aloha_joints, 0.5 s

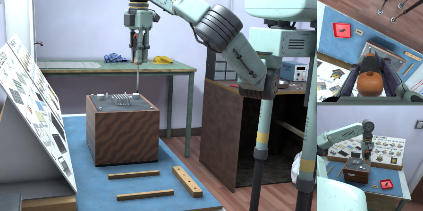R joints -45 117 62 101 56 109 84, 615 -104 300, 0 0 -100, -45 89 0, 28. Torso joints 612. Base. Camera 868 1120 441, -25 -94 -24, -97 25 4
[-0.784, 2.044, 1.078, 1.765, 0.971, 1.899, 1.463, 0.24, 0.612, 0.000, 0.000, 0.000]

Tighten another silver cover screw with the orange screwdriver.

[-0.719, 1.964, 1.027, 1.758, 1.034, 1.983, 2.306, 0.00, 0.611, 0.000, 0.000, 0.000]
